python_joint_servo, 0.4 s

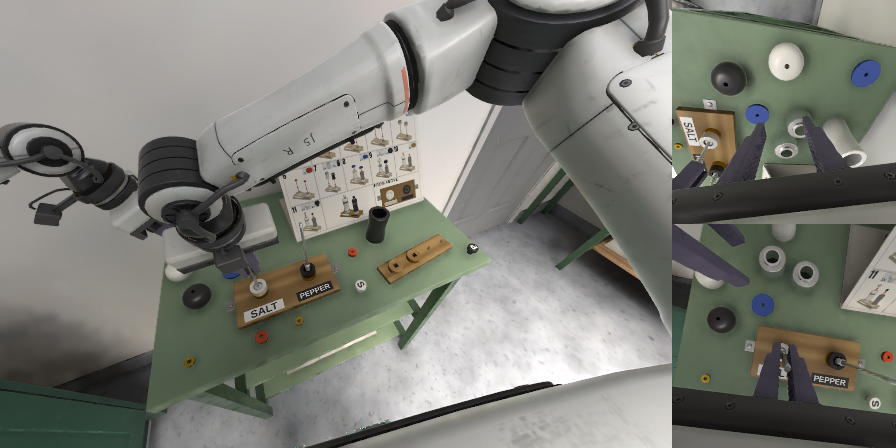R joints 116 -4 -109 97 -83 67 87, 412 95 103, 29 5 -96, 21 -98 1, 11. L joints 114 50 -122 97 -67 57 -26, 522 212 87, 15 -31 -94, 89 46 0, 55. Torso joints 360. Base. Camera 149 -17 469, 68 -14 -72, -21 -98 0
right.servo_j([2.024, -0.068, -1.897, 1.699, -1.454, 1.165, 1.519])
right.gripper.move(0.011)
left.servo_j([1.984, 0.871, -2.123, 1.688, -1.174, 1.001, -0.447])
left.gripper.move(0.055)
torso.move(0.360)
base.move(0.000, 0.000, 0.000)

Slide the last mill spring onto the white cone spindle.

right.servo_j([1.979, -0.099, -1.968, 1.706, -1.517, 1.097, 1.569])
right.gripper.move(0.009)
left.servo_j([1.982, 0.871, -2.124, 1.687, -1.174, 0.999, -0.447])
